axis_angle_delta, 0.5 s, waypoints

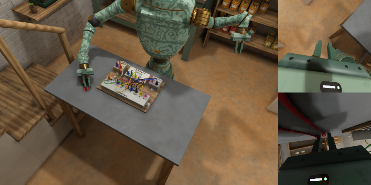R 535 -389 18, 69 45 -57, -55 84 0, 20. L 59 533 240, 48 18 -86, 34 -94 0, 20. Base. Camera 1250 276 1195, -54 -20 -81, -35 94 0

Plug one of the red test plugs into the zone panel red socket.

right position: 1.1 0.7 -0.5; rotation: -0.17 0.94 -0.31 0.1; gripper: 0.0
left position: 0.0 0.0 0.0
base: 0.0 0.0 0.0
